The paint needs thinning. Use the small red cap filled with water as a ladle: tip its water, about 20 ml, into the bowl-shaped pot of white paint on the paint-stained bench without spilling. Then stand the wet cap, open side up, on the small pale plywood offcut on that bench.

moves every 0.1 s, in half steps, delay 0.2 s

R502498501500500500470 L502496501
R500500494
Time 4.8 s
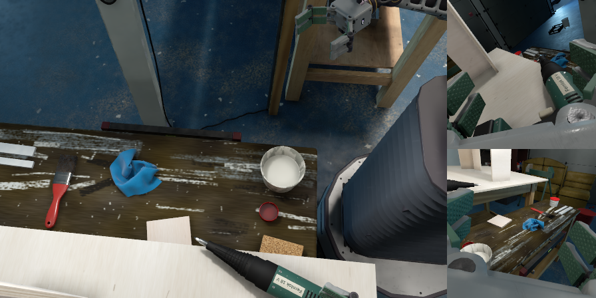C566 R547687402419506442444520580112e684724453 L529683249415507552552520583112e666727227

R497506484503498499500
R493514464506496496500
R487524445510496495500
R481532424514494490500
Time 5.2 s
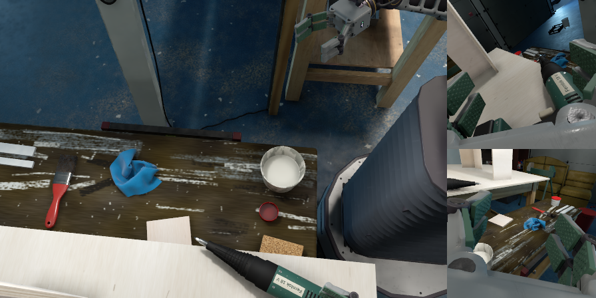C566 R546689400420508441443520580082e683724454 L529683249415507552552520583112e666727227

R478540410520490486500
R480542411525488483500e408530484
R482540416525488481500e403530476
R485538421525486481500e398516484
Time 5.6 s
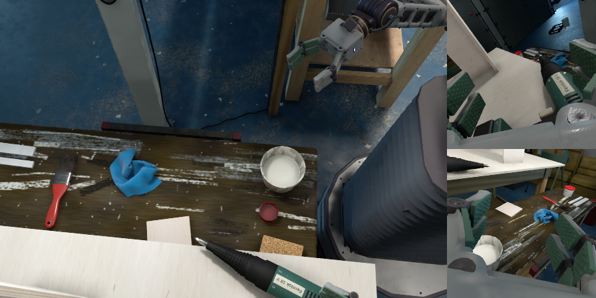C566 R541697382424522439440514579082e670726456 L529683249415507552552520583112e666727227

R485536427528486480500e393506487
R485536434530486481500e390500482
R486534434530484481500e390494475
R486536434530484479500
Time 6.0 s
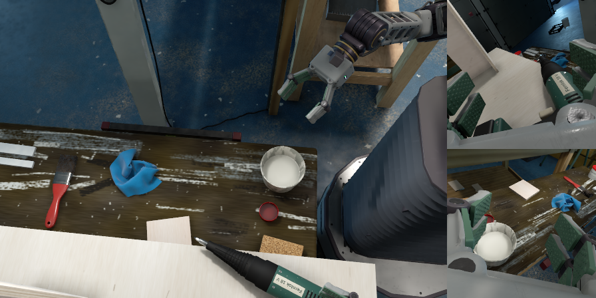C566 R537706365435545439435508575082e649731451 L529683249415507552552520583112e666727227

R485538432531484477500
R486542430534482475500
R485546427536482476500
R483554420536482474500e397474419
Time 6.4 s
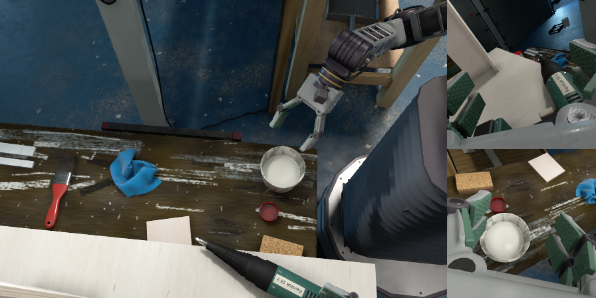C566 R533717348454571447426501567082e619728441 L529683249415507552552520583112e666727227

R481562418536482474500e407470407
R481568418536482476500e418468407
R483572427530484479500e435470412
R484574440523488482500e458478425
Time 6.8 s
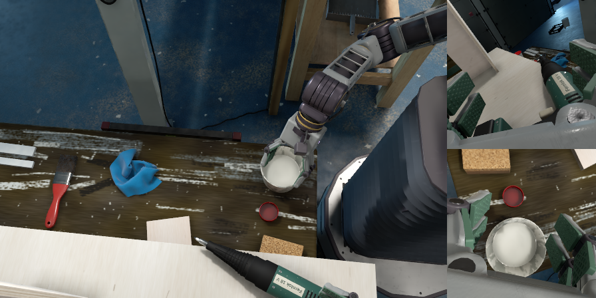C566 R528731330475590465417499556082e599721422 L529683249415507552552520583112e666727227

R488570454514492490500e479488442
R493556470506496496500
R496538486
R499518496500500500500
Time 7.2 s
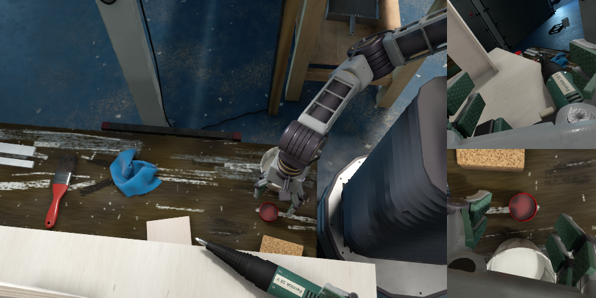C566 R525745320486596476413500550082e593718411 L529683249415507552552520583112e666727227

hold
hold
hold
hold
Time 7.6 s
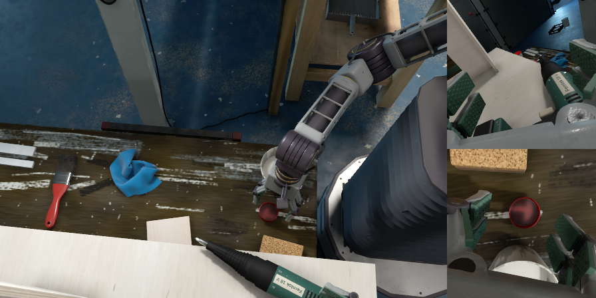C566 R525749318487596477413500550082e593718409 L529683249415507552552520583112e666727227

hold
hold
R503494503
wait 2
R500504500
R497512497499498502500
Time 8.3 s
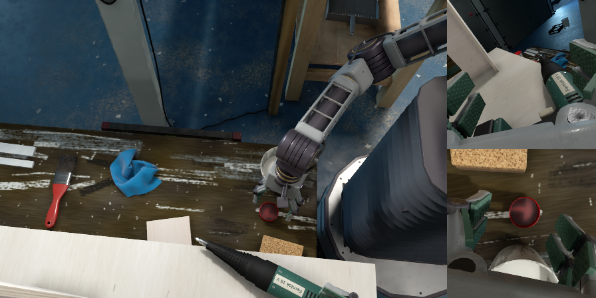C566 R525749319486596477413500550082e593718409 L529683249415507552552520583112e666727227

R494526494
R491538490498496499500
R487544487498496499500
R489542490
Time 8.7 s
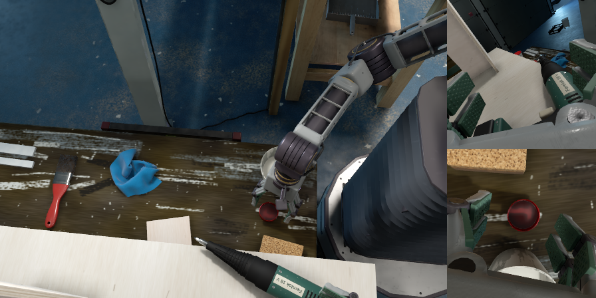C566 R524752318486596476413500549082e593718408 L529683249415507552552520583112e666727227

R491530495499498502500
R497516497
R501506498
hold
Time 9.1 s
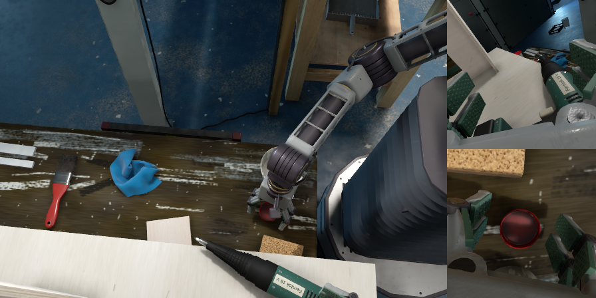C566 R521762315487596475412500547082e593719406 L529683249415507552552520583112e666727227

hold
R501496503500500500468
hold
hold
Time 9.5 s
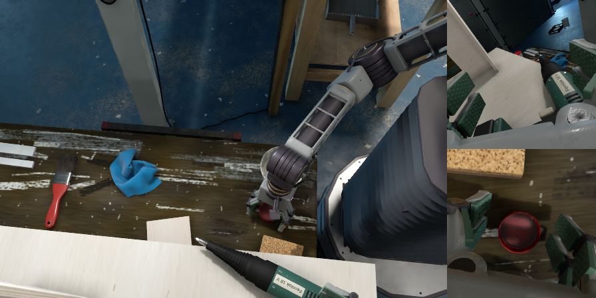C566 R521763315487596475412500547082e593719406 L529683249415507552552520583112e666727227

hold
hold
hold
hold
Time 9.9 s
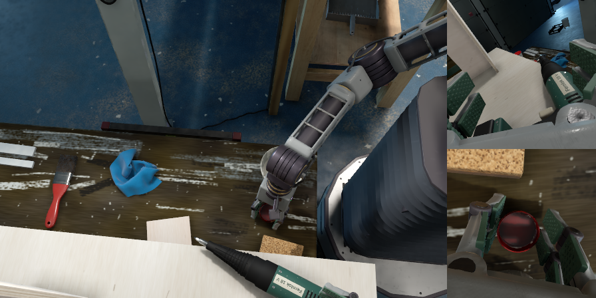C566 R521763315487596475412500547052e593719406 L529683249415507552552520583112e666727227

R499490504
R494482506e497498495
R480478514
R466478525
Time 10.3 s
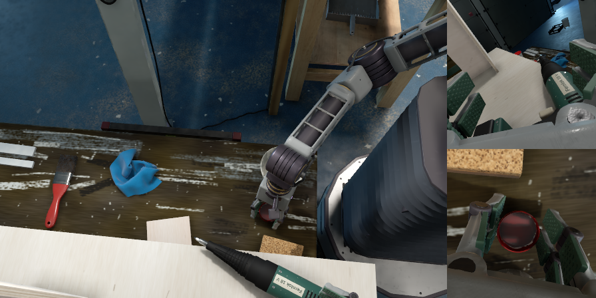C566 R520761316487596475412500547052e593719405 L529683249415507552552520583112e666727227

R451486538
R440494547
R434496552500502500500
R431496553
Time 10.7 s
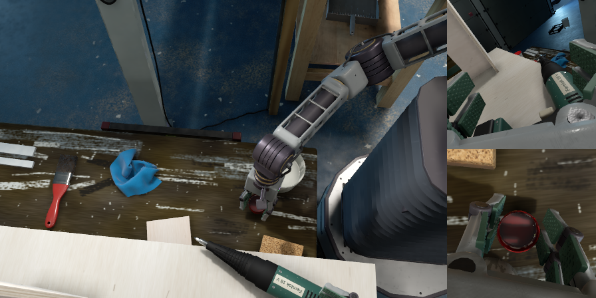C566 R509759323487596475412500547052e589714407 L529683249415507552552520583112e666727227

R432496551e476470490
R435498550e477470486
R450506540e482476485
R462512531
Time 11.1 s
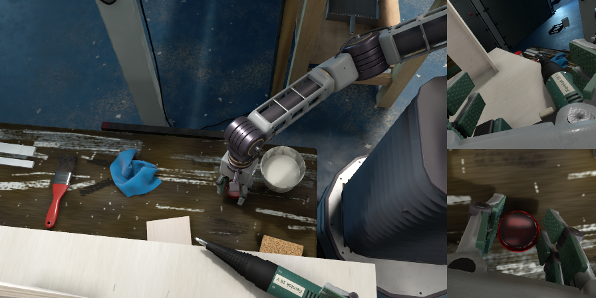C566 R496759333487596475412501547052e585710406 L529683249415507552552520583112e666727227

R477514519
R490512511
hold
R501498503
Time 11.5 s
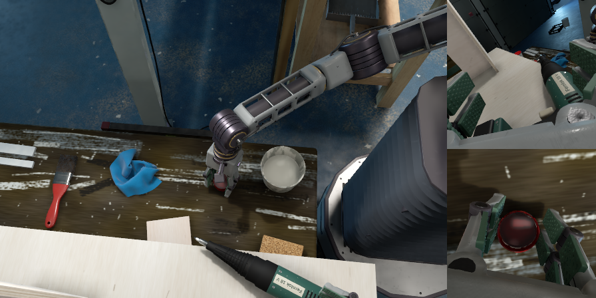C566 R488762338487596475412500548052e582705404 L529683249415507552552520583112e666727227

hold
hold
hold
R502498501500500500519
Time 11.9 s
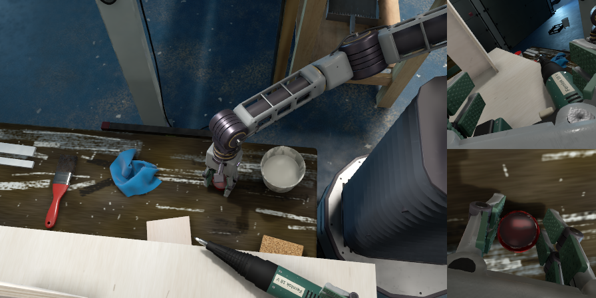C566 R488763338487596475412500548052e582705404 L529683249415507552552520583112e666727227

hold
hold
hold
hold
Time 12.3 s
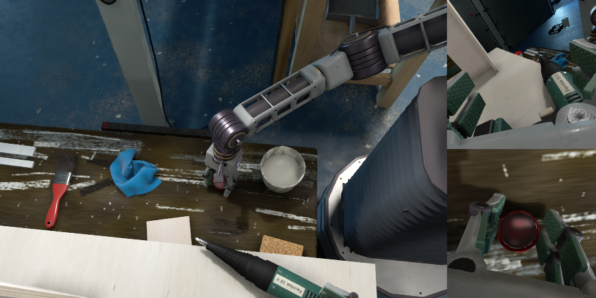C566 R487763338487596476412500548052e582705404 L529683249415507552552520583112e666727227

hold
hold
hold
hold
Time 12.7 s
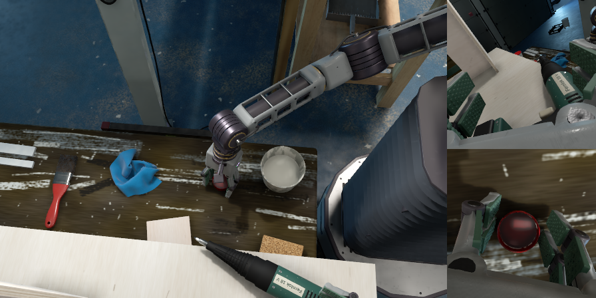C566 R488763338487596476412500548069e582705404 L529683249415507552552520583112e666727227

hold
R503496503497500501500
R503496503494500504500
R502494501487498508500
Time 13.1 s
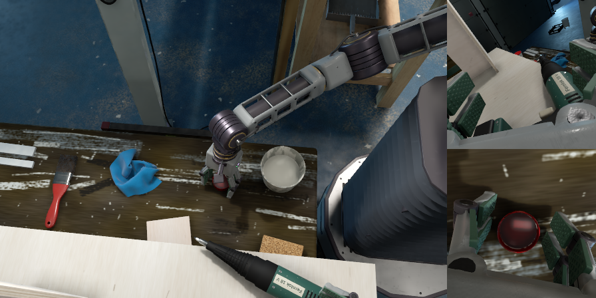C566 R488763338487596475412500548071e582705403 L529683249415507552552520583112e666727227

R503494499477498511500
R504494501470500515500
R505494504464500519500
R504494506459500522500
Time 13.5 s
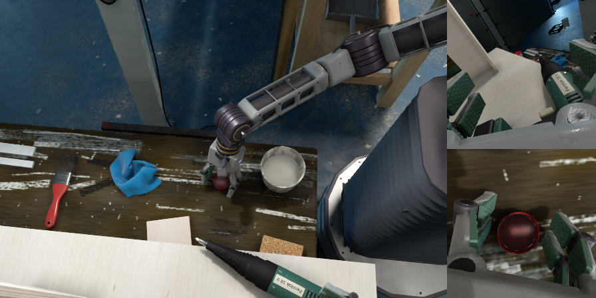C566 R488762338481591464412500547071e586710409 L529683249415507552552520583112e666727227

R504494506456498523500
R504496506461500523500
R504498506466500518500 L502498501
R504496506472500514500e534528499
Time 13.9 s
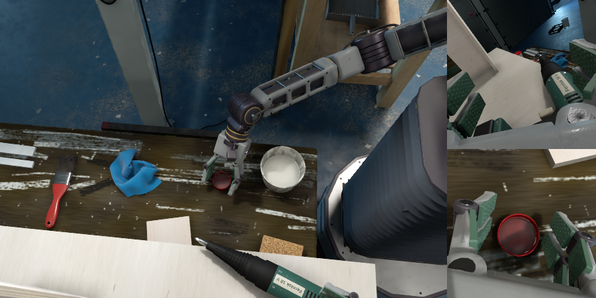C566 R488761339468572439411500546071e596720418 L529683249415507552552520583112e666727227

R503496505482500511500
R503498503490500505500
hold
hold
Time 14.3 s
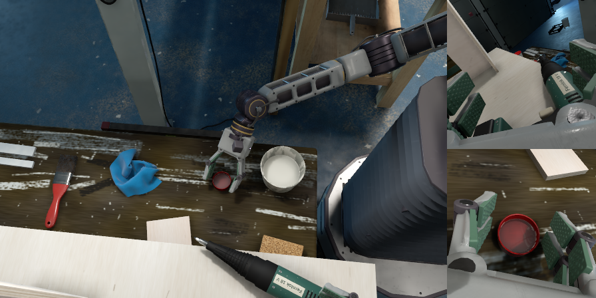C566 R489761340461557427412500547071e605727419 L529683249415507552552520583112e666727227

hold
hold
hold
R503496497
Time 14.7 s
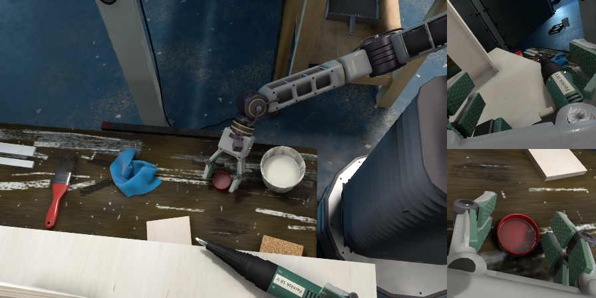C566 R489761340462556427412500547071e605727419 L529683249415507552552520583112e666727227

hold
hold
hold
R503498503499500502479
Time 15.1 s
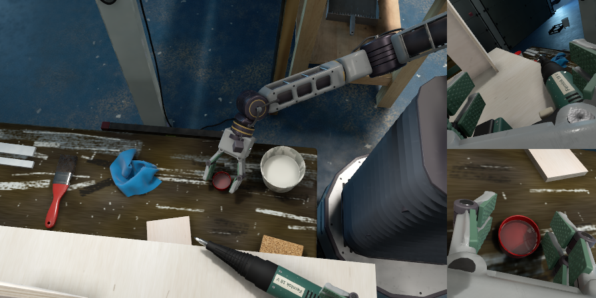C566 R489761340462556427412500547071e605727419 L529683249415507552552520583112e666727227

hold
R502498501500500500500
R502496501
R502490501
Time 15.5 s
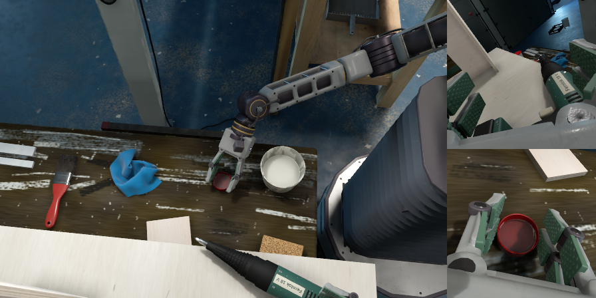C566 R489761340461556427412500547052e605727419 L529683249415507552552520583112e666727227

R501482503
R504464501
R508446503
R515428505499496502500
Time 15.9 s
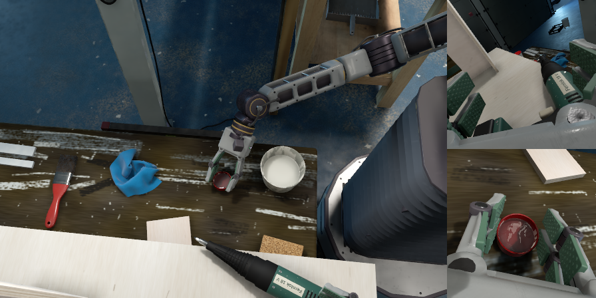C566 R489759340461556427412500547052e605727420 L529683249415507552552520583112e666727227

R530420512499492502500
R545424515500488500500e511498531
R561440519500486500500e519504532
R575458523498482499500
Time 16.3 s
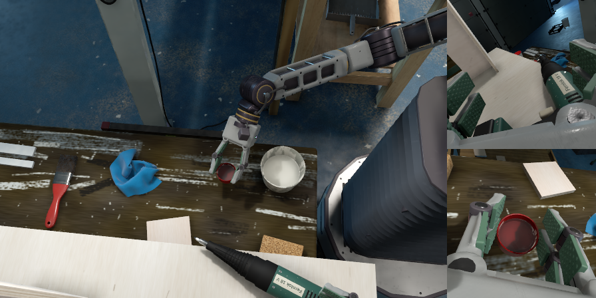C566 R495742342465556425409499542052e606726427 L529683249415507552552520583112e666727227

R585476529498480499500
R593490530498482499500
R598500529498482499500
R590504528500486500500e557510538
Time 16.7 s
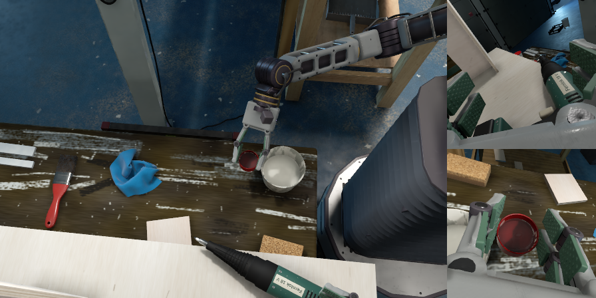C566 R513737348474556421405499531052e615727437 L529683249415507552552520583112e666727227

R576504526500490500500
R561504519
R538500513
R521500507
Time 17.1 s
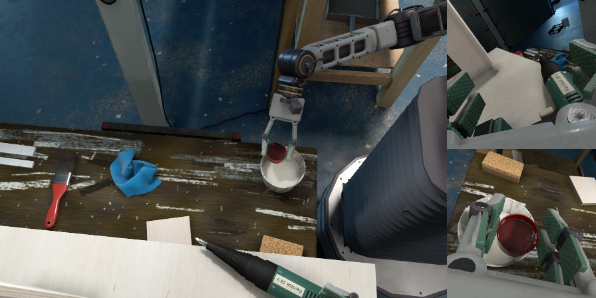C566 R530738353480556420403499524052e627729446 L529683249415507552552520583112e666727227

hold
R504498501498498499500
hold
hold
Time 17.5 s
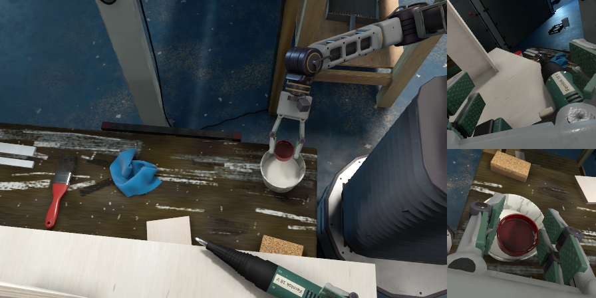C566 R532738353480556419403499523052e629729447 L529683249415507552552520583112e666727227

hold
hold
hold
hold
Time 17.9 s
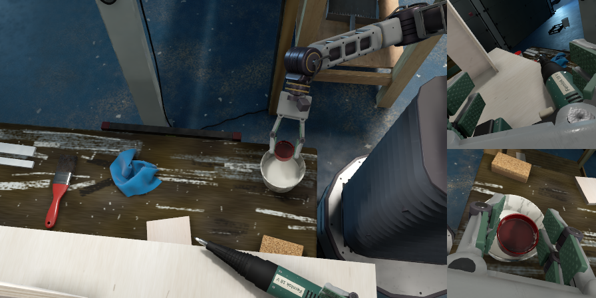C566 R532738353481555419403500523052e629729447 L529683249415507552552520583112e666727227

R500498500506498500500
R500498500513496500500
R499496497521494501500
R499498497532490500500
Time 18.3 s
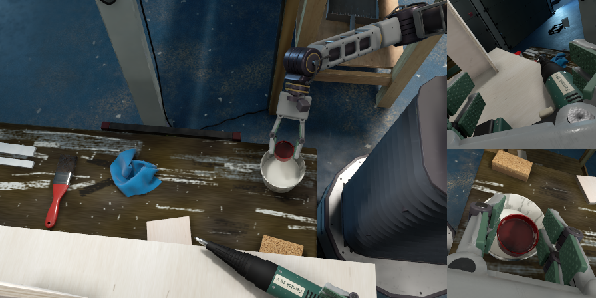C566 R532738353482558421402499522052e629729447 L529683249415507552552520583112e666727227

R499498496538486500500
R499498496542486501500
R499496496541486503500
R501494496537486504500e444476477
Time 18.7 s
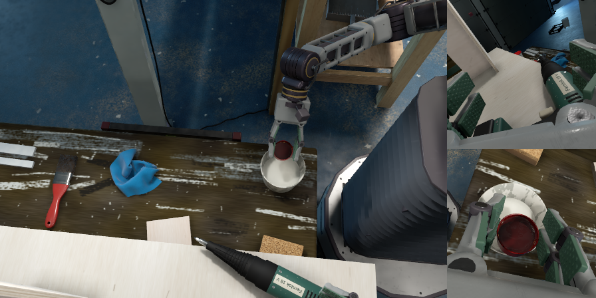C566 R532739352487576436401494513052e618724447 L529683249415507552552520583112e666727227

R502494494535488503500
R502496494534488505500
R502498494533488507500
R502498494533488507500
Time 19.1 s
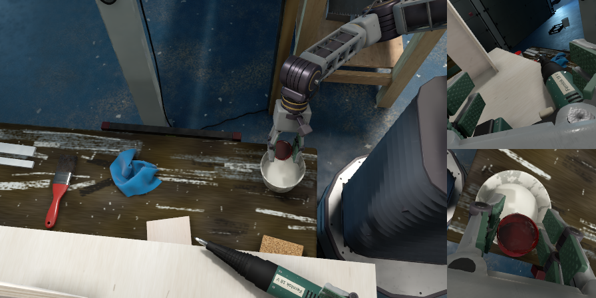C566 R531739351490592461401489499052e604717442 L529683249415507552552520583112e666727227

R503496492533488507500
R502494494533490509500
R503494492535488510500
R503494491536488512500e452452480
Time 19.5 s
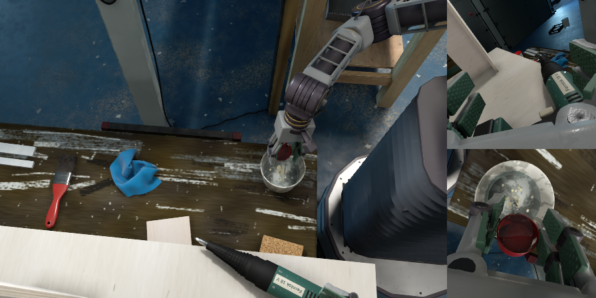C566 R531739349487598482402485488052e597712438 L529683249415507552552520583112e666727227

R503496491536488512500e444432483
R504496493540486513500e443424481
R505496491539484515500e446424471
R507496492538484517500e451424464
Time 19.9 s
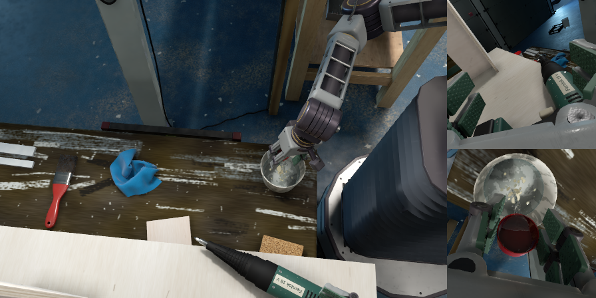C566 R532739347477597511406481472052e583698432 L529683249415507552552520583112e666727227

R507496492538486517500e455424457
R507496492538486519500e460426449
R507496492534486518500e465426446
R506498496528490516500e474434447
